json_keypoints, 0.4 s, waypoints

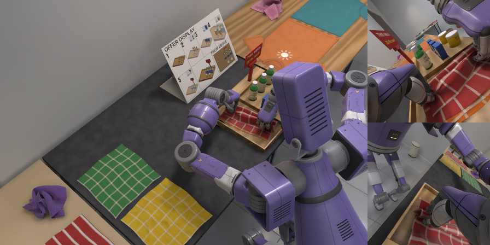R 417 -113 37, 4 -11 -99, -34 93 -12, 0, tips 15 37 125, 21 49 125, 4 48 126, -13 47 122. L 583 -41 35, 5 -12 -99, -34 93 -13, 0, tips 15 -37 125, 20 -51 126, 3 -49 126, -13 -47 122. Base. Camera -282 653 1256, 57 -29 -77, -48 -88 -3
{"right": {"points": [411.4, -99.2, 156.5, 420.0, -122.2, 38.6, 413.2, -103.6, 36.2], "thumb": [14.8, 36.6, 125.4], "index": [21.4, 49.3, 125.3], "middle": [3.8, 48.3, 126.0], "ring": [-12.8, 47.4, 121.5]}, "left": {"points": [577.3, -26.6, 154.4, 579.4, -31.3, 34.1, 586.2, -50.0, 36.6], "thumb": [14.7, -36.9, 125.4], "index": [20.1, -50.9, 125.7], "middle": [3.3, -48.7, 125.9], "ring": [-12.7, -47.2, 121.9]}, "base": [0.0, 0.0, 0.000]}

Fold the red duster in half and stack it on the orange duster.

{"right": {"points": [410.6, -99.6, 174.0, 422.0, -130.5, 58.2, 415.3, -112.1, 54.3], "thumb": [17.9, 64.4, 113.6], "index": [19.2, 34.2, 118.5], "middle": [4.7, 40.1, 121.7], "ring": [-12.8, 47.3, 121.5]}, "left": {"points": [578.5, -24.7, 173.2, 582.5, -36.4, 53.5, 589.2, -54.9, 57.1], "thumb": [17.9, -64.8, 113.6], "index": [19.4, -34.6, 119.0], "middle": [4.6, -40.3, 121.3]}}
